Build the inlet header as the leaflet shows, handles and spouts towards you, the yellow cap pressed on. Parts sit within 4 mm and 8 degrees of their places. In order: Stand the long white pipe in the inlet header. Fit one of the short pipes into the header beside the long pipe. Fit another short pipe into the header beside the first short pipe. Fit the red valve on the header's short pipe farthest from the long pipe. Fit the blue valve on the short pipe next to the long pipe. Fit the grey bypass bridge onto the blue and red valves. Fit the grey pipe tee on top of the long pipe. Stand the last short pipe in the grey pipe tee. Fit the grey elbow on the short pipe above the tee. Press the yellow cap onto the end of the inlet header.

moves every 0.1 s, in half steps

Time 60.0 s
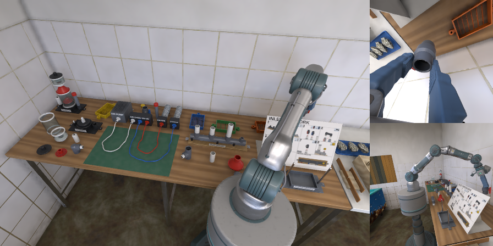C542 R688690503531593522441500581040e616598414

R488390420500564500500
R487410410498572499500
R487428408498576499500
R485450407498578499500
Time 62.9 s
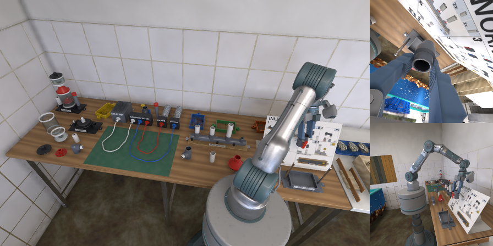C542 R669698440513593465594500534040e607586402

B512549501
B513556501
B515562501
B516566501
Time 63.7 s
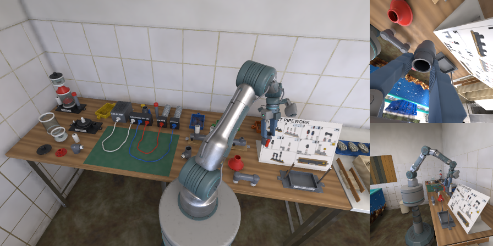C542 R617698443513593465594500535040e556587404

B517572501
B517569501
B516565501
B515560501
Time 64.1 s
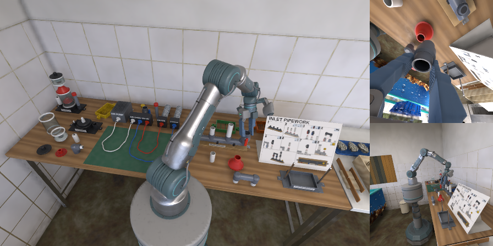C542 R592698444513593465594500535040e527587406

B513554501
B511547500
B509538500
B507529500
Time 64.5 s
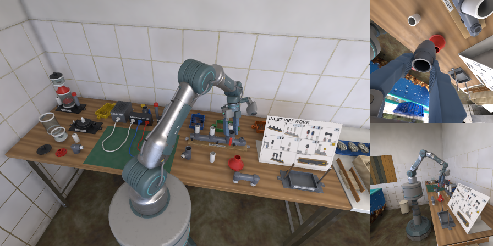C542 R568698445513593465594500535040e508587406

B505520501
B502511500
B503507500
B509513500
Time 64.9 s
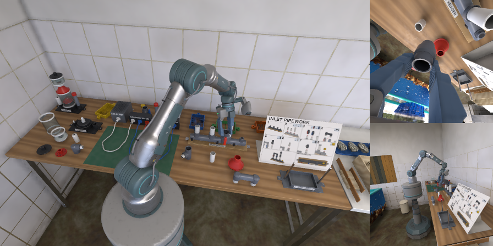C542 R563698446513593465594500535040e502587407

B518525500
B526538500
B531547500
B535552500
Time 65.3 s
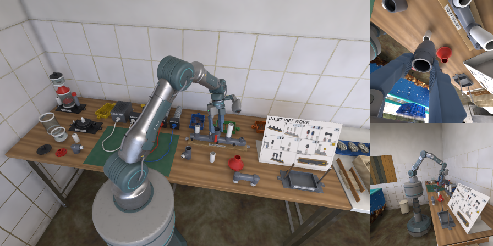C542 R550698451513593465594500535040e486586413

B536553500
B535551501
B530546501
B524537500
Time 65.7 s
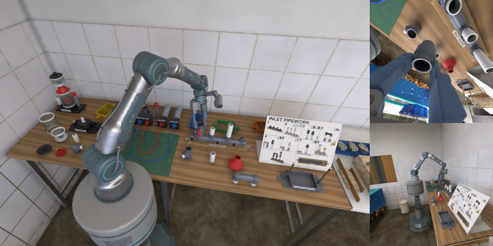C542 R525698462514593465594500535040e464587422

B517525500
B508512500
hold
hold
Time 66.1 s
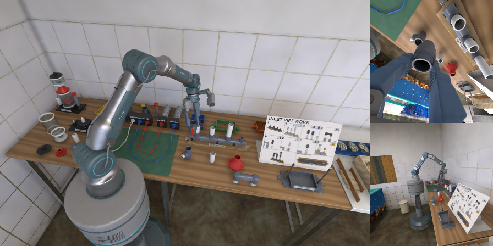C542 R518698465514593465594500535040e457587425

hold
hold
hold
hold
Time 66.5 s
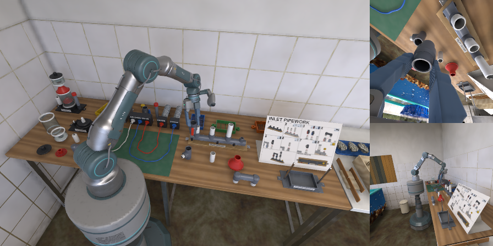C542 R518698465513593465594500535040e457587425

hold
R505494510
R510492530
R521490557
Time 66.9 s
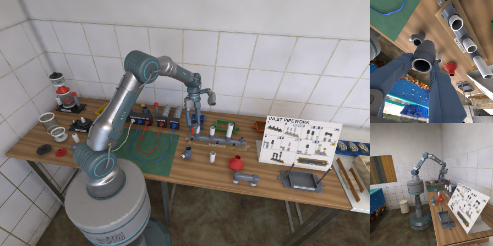C542 R519698467513593465594500535040e457588427

R530494576
R535502585
R531516579
R520526553501502498500
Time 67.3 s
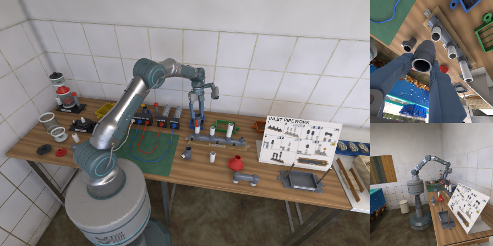C542 R525699483513593464594501535040e462601436

R510528528
R502518505
R500504500
hold
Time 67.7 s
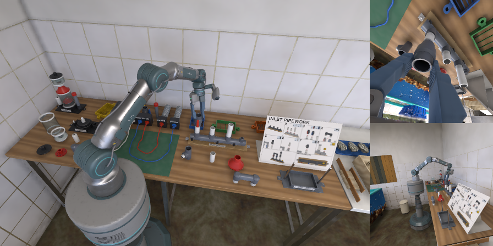C542 R527704487513593465594500534040e464607440

hold
hold
R495506496502504501500
R491516495504508501500
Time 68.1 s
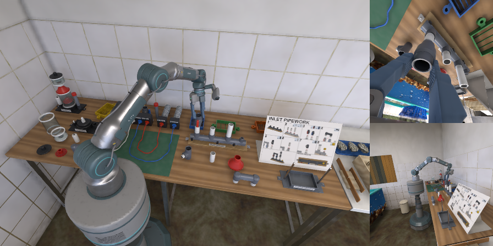C542 R526704487512593465595500533040e464607440

R494520493
R498516495
R497518495
R497522495
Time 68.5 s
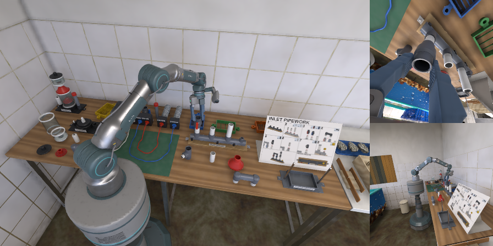C542 R526709487511593466595500531040e465608440

R499526496501500498500
R499532496
R499532496
R499530496501500498500
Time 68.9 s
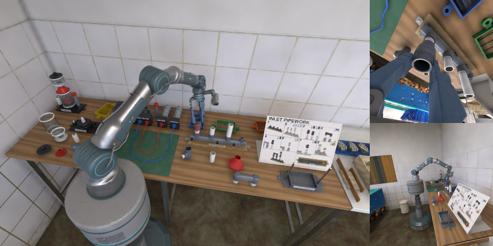C542 R526713487512593466595499531040e465611441

R500524494501500496500
R500524494
hold
hold
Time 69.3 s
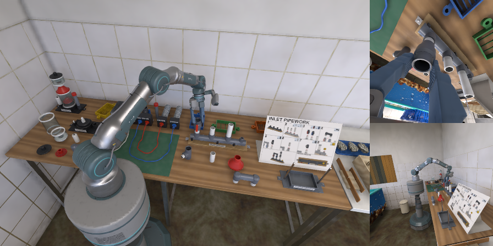C542 R526713487512593466595499531040e466611441

R499510496501500498500
R497498497500500500500
R497496497
R497498497500500500512
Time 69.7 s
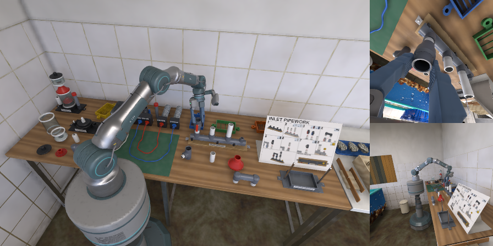C542 R526713487512593466595500531040e466611441

hold
hold
hold
hold
hold
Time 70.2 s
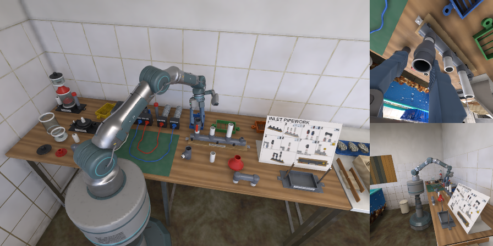C542 R526713487512593466595499531052e465611441

R501488498
R504478499
R504466499
R501460498502498501500
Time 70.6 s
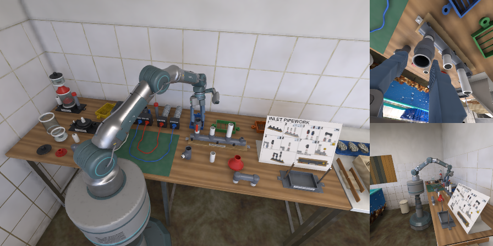C542 R527709487512593466595500531052e465610440

R488460504502488501500
R473468512502476501500
R449480528504454501500
R433488541507436503503
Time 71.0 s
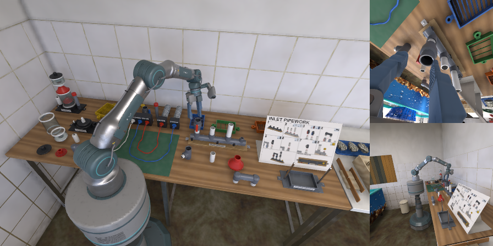C542 R522704490516594469589500546052e460603439

R421492546506426506500
R419494546505424506500
R420496549505424507500
R420496548505424509500
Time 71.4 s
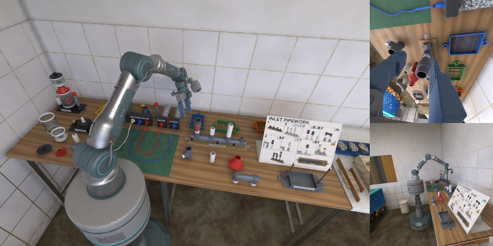C542 R505704501526596486548500588055e449594438

R417498549504424510500
R418500547504424509504
R416500547503424510500
R416502545502422510500
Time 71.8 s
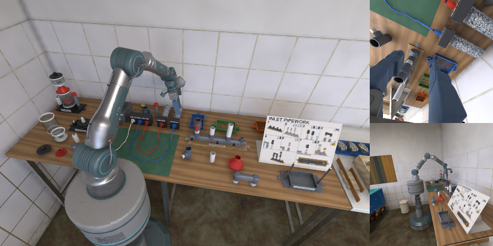C542 R491704510525597499504500600059e441589437

R415502546500422510500
R414504546497424510500
R415504548498424510500
R415506545496424509503
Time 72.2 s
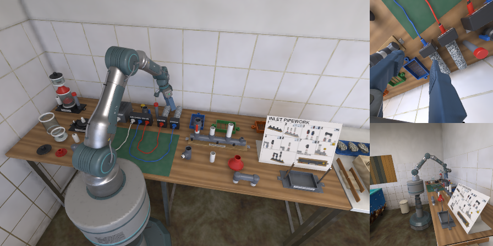C542 R474705520517598509452500588059e435588439

R415508544495422509500
R415510543494422508500
R417512544493422507500
R415512544494424505500
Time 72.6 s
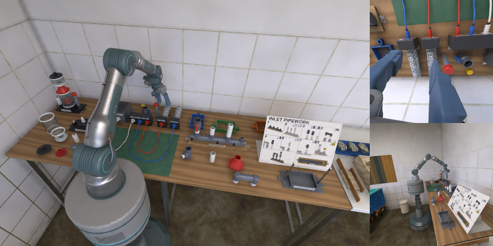C542 R455708530506599510411500545062e431592444

R416514543493424504500
R415518541493424503500
R416522542492422502500
R416526542492422501500
